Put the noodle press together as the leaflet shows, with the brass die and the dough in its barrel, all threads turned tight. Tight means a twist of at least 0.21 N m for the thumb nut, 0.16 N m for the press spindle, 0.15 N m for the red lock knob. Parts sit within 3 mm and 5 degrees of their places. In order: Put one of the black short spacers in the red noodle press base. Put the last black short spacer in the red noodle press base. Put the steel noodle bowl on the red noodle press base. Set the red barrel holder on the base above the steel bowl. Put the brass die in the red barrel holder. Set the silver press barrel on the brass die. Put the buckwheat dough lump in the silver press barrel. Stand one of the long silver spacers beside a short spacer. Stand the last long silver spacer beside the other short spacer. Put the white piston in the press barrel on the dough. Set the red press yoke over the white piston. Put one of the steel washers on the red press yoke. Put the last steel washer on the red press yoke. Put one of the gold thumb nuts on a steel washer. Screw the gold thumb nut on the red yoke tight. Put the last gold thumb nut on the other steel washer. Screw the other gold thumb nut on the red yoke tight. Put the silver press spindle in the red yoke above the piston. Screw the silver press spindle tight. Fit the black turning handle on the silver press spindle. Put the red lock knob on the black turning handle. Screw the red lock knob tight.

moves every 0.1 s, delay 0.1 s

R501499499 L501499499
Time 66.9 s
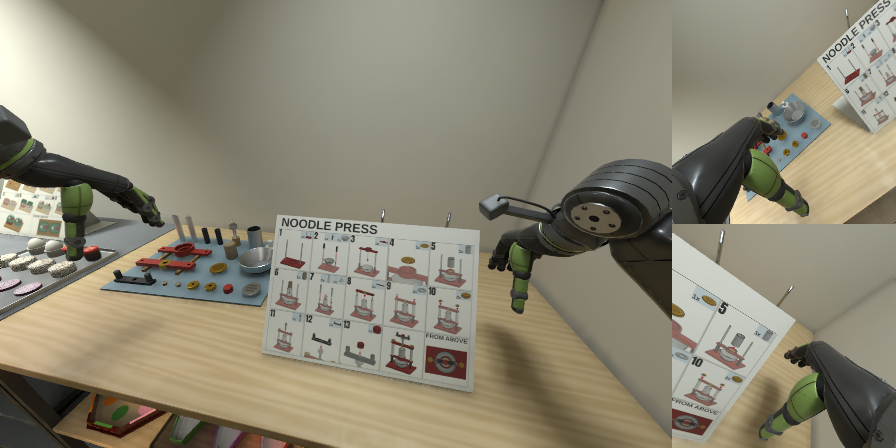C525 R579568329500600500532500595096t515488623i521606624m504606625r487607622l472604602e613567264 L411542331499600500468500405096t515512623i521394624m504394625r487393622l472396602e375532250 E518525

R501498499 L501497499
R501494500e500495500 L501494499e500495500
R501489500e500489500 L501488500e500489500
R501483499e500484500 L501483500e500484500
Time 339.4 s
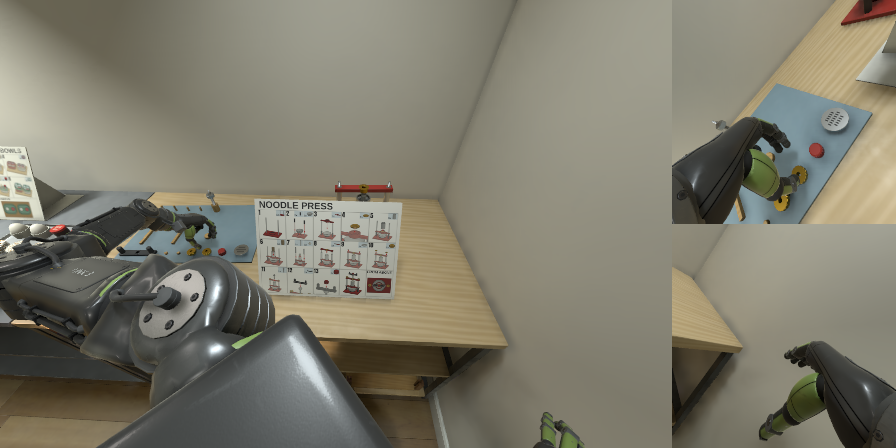C543 R589644253546582535564443551096t515488623i521606624m504606625r487607622l472604602e592605161 L385645383501600500461500408042t515481624i524425625m506425625r490459566l478461559e396571296 E551543

L499505499
hold
hold
hold
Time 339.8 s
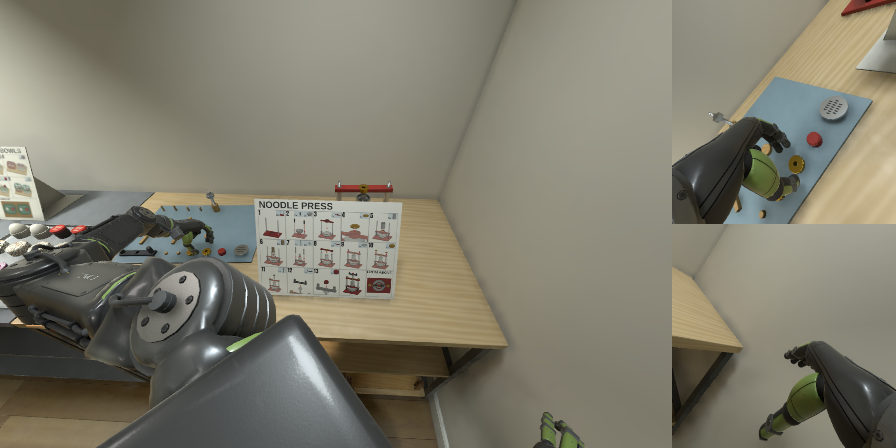C543 R589644253546582535564443551096t515488623i521606624m504606625r487607622l472604602e591605161 L384647382500600500462500408042t515481624i524425625m506425625r490459566l478461559e396572296 E551543

hold
L502498501
hold
hold
L502498500
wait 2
L501507500
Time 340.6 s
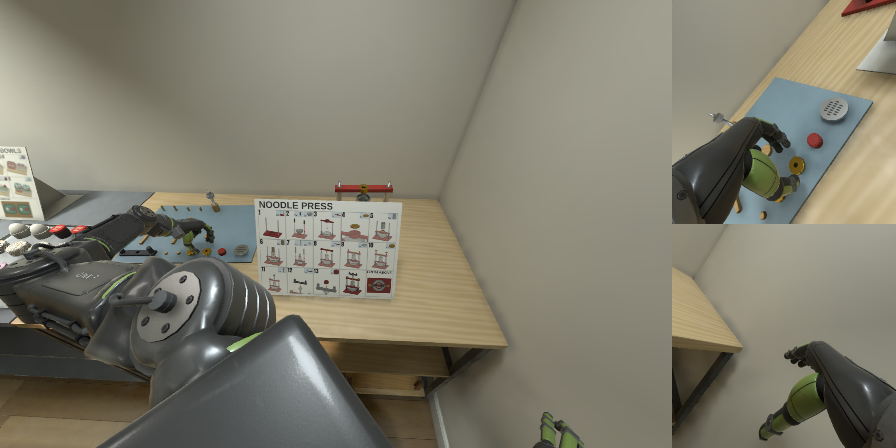C543 R588644253546582535564443551096t515488623i521606624m504606625r487607622l472604602e591605161 L384647383500600500462500408042t515481624i524425625m506425625r490459566l478461559e396572296 E551543

L501515500
L501517500
L501513500
L501506499
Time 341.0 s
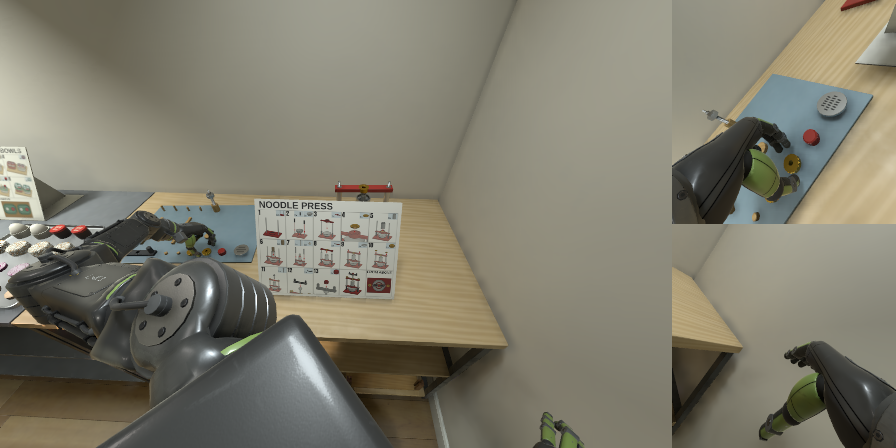C543 R589644253546582535564443551096t515488623i521606624m504606625r487607622l472604602e591605161 L384653383501600499462500408042t515481624i524425625m506425625r490459566l478461559e398577298 E551543

L501501499
hold
Lt500494500i500506500m500506500
Lt500488500i500512500m500512500
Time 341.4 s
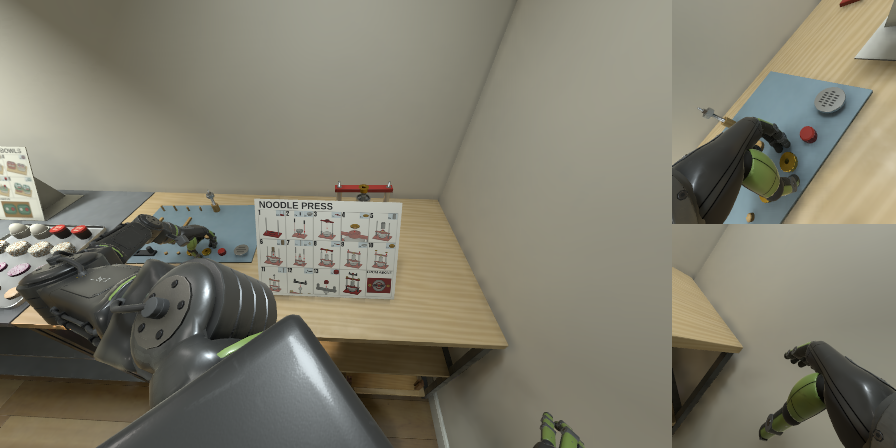C543 R589644253546582535564443551096t515488623i521606624m504606625r487607622l472604602e591605161 L384655383501600500462500408041t515481624i524425626m506425625r490459566l478461559e398577298 E551543

Lt500498500i500501500m500501500
Lt500493499i499503499m500503499r500500498l501499499
Lt500499500i500502500m500501500r500501500l501500500
Lt500494499i500506499m500505499r500500499
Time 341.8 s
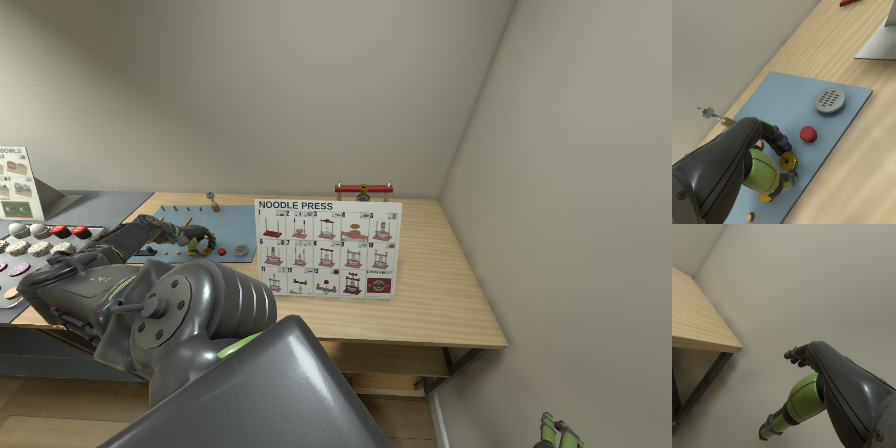C543 R589644253546582535564443551096t515488623i521606624m504606625r487607622l472604602e591605161 L384655382501600500462500408025t515472624i523432625m506432625r490460565l479461559e398577298 E551543

Lt501491498i500507499m500506499r500500497l500500498
Lt501488496i499507498m500506498l501500497
Lr500500497
Lt501488497m500505498r500500497l501499497
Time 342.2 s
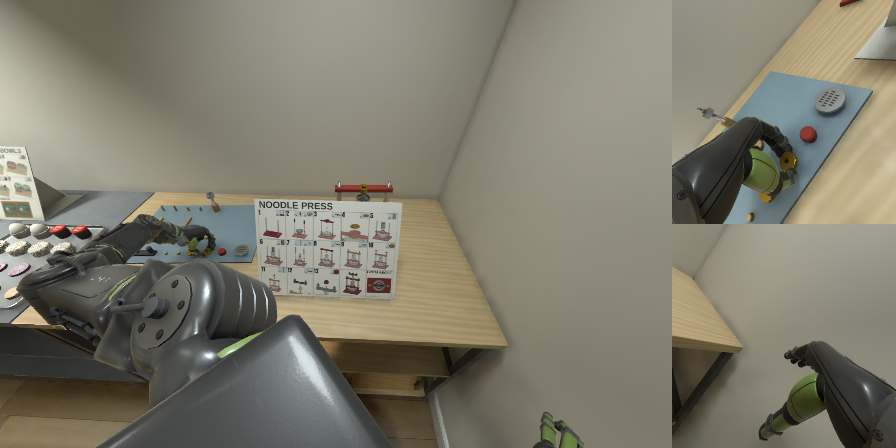C543 R589644253546582535564443551096t515488623i521606624m504606625r487607622l472604602e591605161 L384655382501600500462500408021t515471624i524435625m506434625r490460563l479461557e398577298 E551543

Li499506499l500500498
Lr500500497l500500498
Lt501489497r500500497l500500498
L502496500
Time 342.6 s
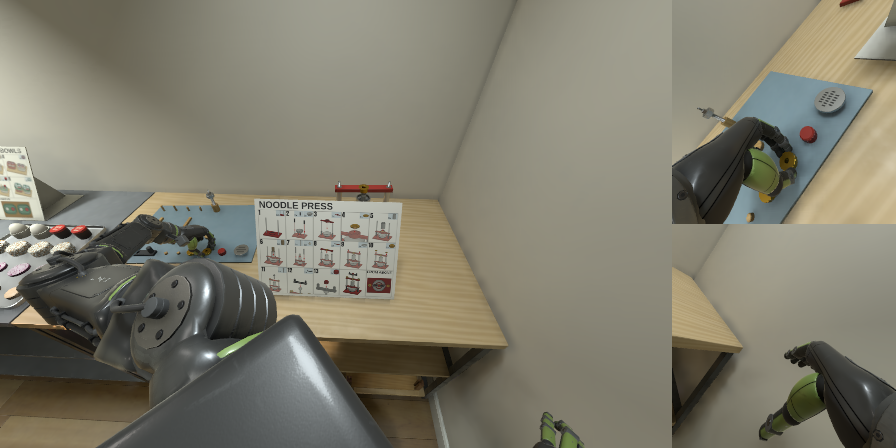C543 R589644253546582535564443551096t515488623i521606624m504606625r487607622l472604602e591605161 L384655383501600500462500408021t515471624i524435626m507434625r491460560l479461554e398577298 E551543

L503487501
L506476504i499507498r499499498l500499499
L517471513
L528470522500500499500
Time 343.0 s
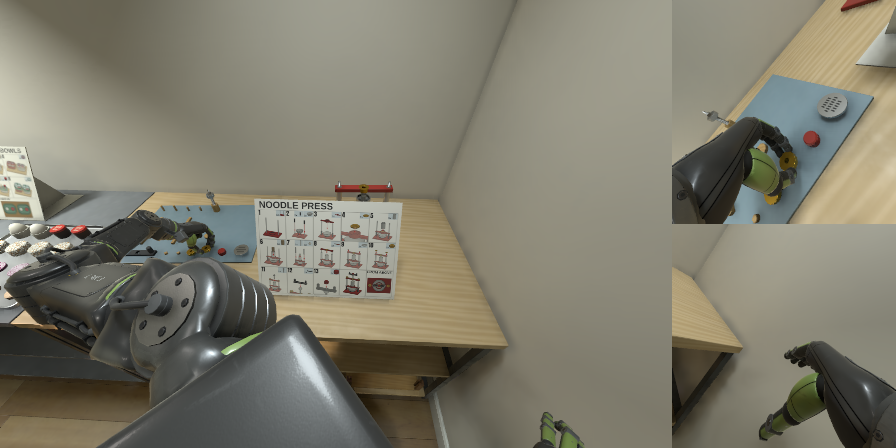C543 R589644253546582535564443551096t515488623i521606624m504606625r487607622l472604602e592605161 L386648384500600500462500407021t515471624i524435625m507435625r490459557l479460552e397571298 E551543

L535472528r500498499l500499499e502477519
L537474530
L537475530
L537474529
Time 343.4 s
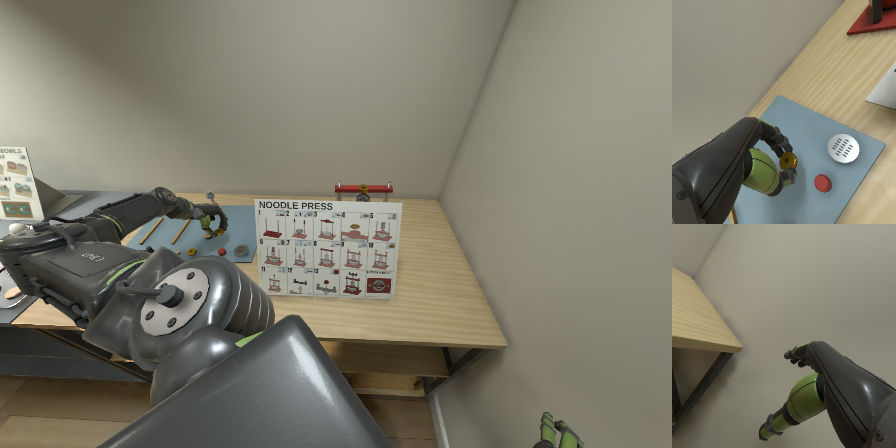C543 R589644253546582535564443551096t515488623i521606624m504606625r487607622l472604602e591605161 L400637396501600499462500407021t515471624i524435625m507435625r490458556l478459551e398562307 E551543

L539473527
L541473524501499500500
L543474520501497500500
L544474516500496500500
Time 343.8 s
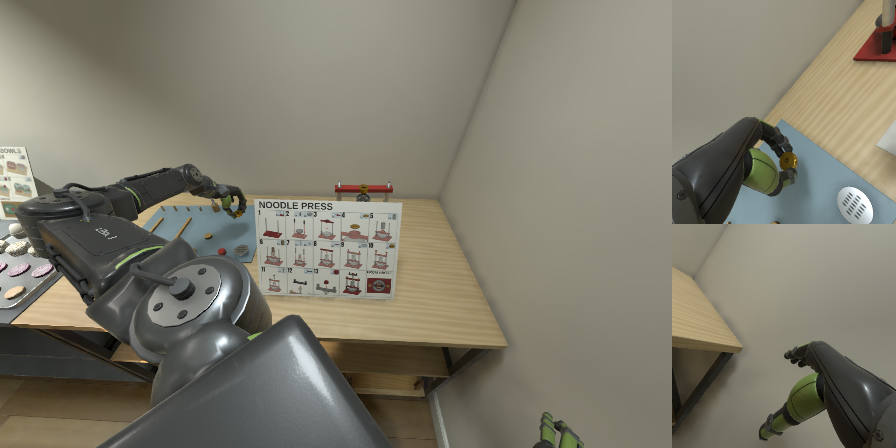C543 R588644253546582535564443551096t515488623i521606624m504606625r487607622l472604602e591605160 L417625407501600500463500407021t515471624i524435625m507435625r490458556l478459551e402554315 E551543

L545474512500495500500
L547474508500494500500
L548475503500493499500
L548476500500492499500
